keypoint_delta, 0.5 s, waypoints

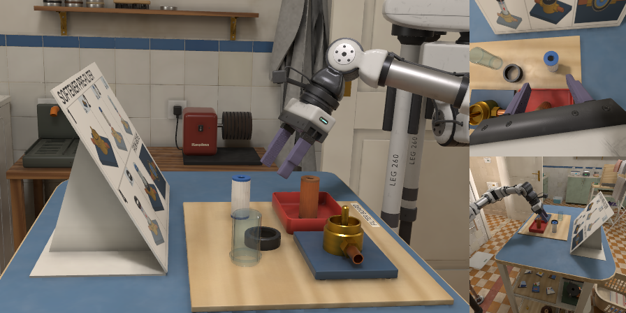R 83 262 995, -52 83 -17, -31 0 95, 70. Base. Camera 371, 1 24 97, 100 -3 0

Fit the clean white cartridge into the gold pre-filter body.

R472497508501499499498498498 B500500500
